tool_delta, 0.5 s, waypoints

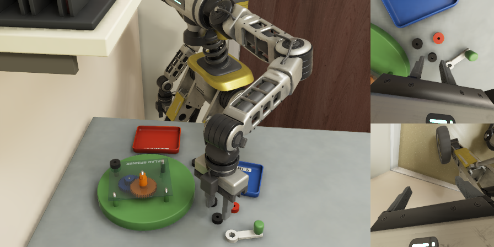R -88 1073 1535, 0 100 0, 45 0 -89, 110. L 77 650 596, 0 100 0, 68 0 -73, 38. Base. Camera 1532, 0 58 82, 100 0 0

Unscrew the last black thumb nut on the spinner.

R500500500 L486465420500500609500
